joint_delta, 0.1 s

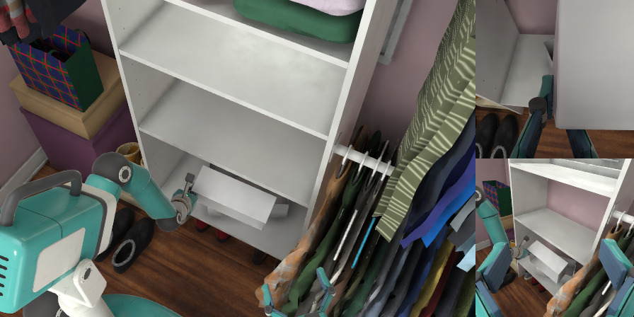R joints 61 -29 134 71 95 48, 308 -262 1031, 74 67 -7, 67 -73 15, 96. L joints 2 67 109 21 -57 147, 628 180 532, 81 14 -57, 9 -99 -12, 2. Torso joints 323. Camera -43 -317 1937, 50 25 -83, 47 -88 1

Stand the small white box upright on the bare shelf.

R501499500500500501500 L519394586407632400498
